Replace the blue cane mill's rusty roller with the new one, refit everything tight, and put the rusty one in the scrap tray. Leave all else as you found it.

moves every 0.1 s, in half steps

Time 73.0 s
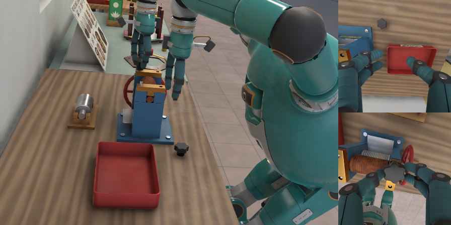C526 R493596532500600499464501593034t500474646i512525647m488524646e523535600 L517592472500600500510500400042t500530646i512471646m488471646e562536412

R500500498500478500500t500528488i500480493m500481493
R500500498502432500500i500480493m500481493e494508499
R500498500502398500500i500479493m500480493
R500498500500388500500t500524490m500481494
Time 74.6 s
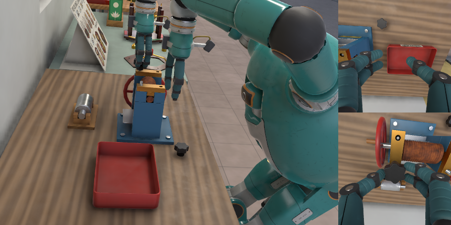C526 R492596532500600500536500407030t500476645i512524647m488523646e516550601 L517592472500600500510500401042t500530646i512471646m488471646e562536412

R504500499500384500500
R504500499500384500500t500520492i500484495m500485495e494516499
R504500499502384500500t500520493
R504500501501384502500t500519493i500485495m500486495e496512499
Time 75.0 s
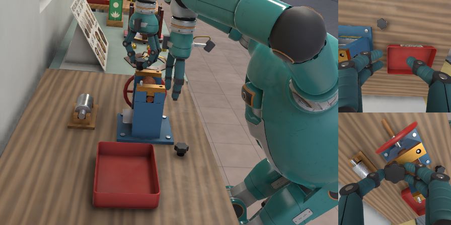C526 R493596532500600500590500457031t500476645i512524647m488523646e515554601 L517592472500600500510500401042t500530646i512471646m488471646e562536412

R504500501500384500500
R503500503500384500500e497512503
R501500502500384500500t500511497i500492498m500492498
R501500502500386500500t500501500i500499500m500499500
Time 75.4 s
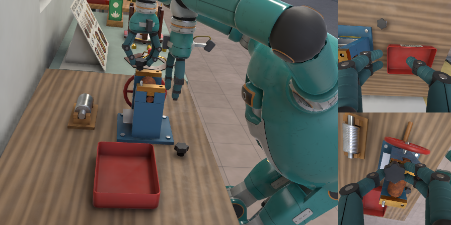C526 R493596531500600500586500551031t500475645i512524646m488523646e514557601 L517592472500600500510500401042t500530646i512471646m488471646e562536412

R501500502500408500500t500499500i500501500m500501500
R500500502500452502500t500498500i500503500m500503500
R500500500500508500500t500497500i500504500m500504500e502494500
R500500500500568500500t500496500i500504500m500505500e504486501
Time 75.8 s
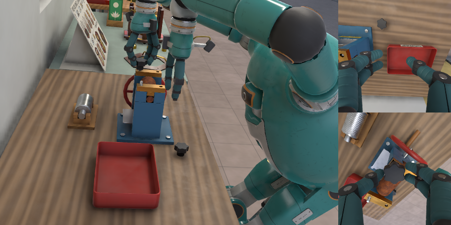C526 R493596532500600500570500571037t500472646i512527647m488526646e513558600 L517592473500600500510500400042t500530646i512471646m488471646e562536412

R500500500500604500500
R502500500500616500500e505482503
R500502500500618498500
R500500500500618498500m500501500
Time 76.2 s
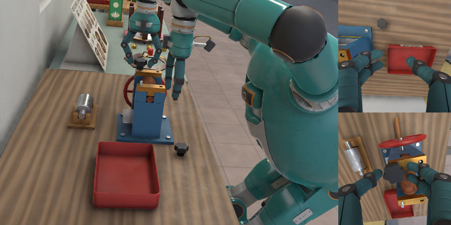C526 R493596532500600500599500485043t500469646i512530647m488529646e514555601 L517592472500600500510500401042t500530646i512471646m488471646e562536412

R500500500500618498500e506484501
R500498500500618500500
R500498500500618500500e507482504
R500500500500618500500
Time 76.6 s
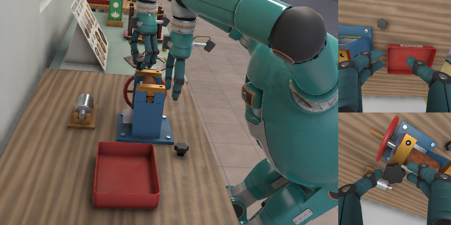C526 R493596532500600500550500414044t500469646i512530647m488530646e515552601 L517592472500600500510500400042t500530646i512471646m488471646e562536412

R500500500500618500500e508480502
R500502500499618498500
R500500500498618500500
R500500500500618500500e508480500
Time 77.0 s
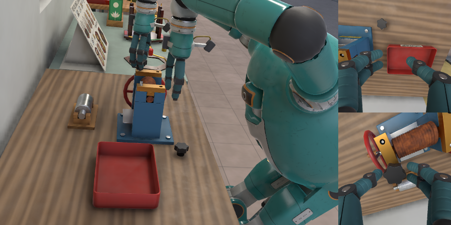C526 R493596532500600500465500406044t500469646i512530647m488530646e517548601 L517592472500600500510500400042t500530646i512471646m488471646e562536412

R500500500500618498500
R500498500500618498500e510478500
R500500500500618500500
R500500500500618500500
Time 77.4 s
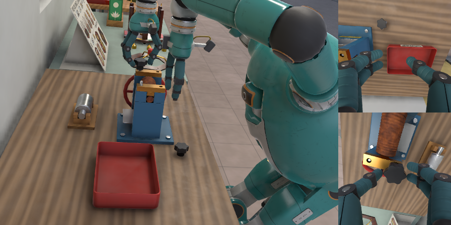C526 R493596532500600500409500458044t500469646i512530647m488530646e519543601 L517592472500600500510500400042t500530646i512471646m488471646e562536412

R502500500498618500500e510480500
R500498500498618500500
R500498500500618500500e511478497
R500500500500618498500
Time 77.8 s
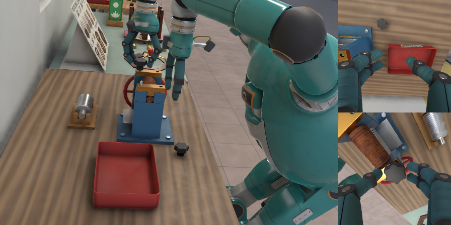C526 R493596532500600500416500554044t500469646i512530647m488530646e521539601 L517592472500600500510500400042t500530646i512471646m488471646e562536412

R500500500500618500500t500506500i500495500m500493500e513476497
R500500500500618500500m500490500
R500500500500594500500t500506500i500495500m500495500
R500500500500548500500t500501500i500498500m500495500
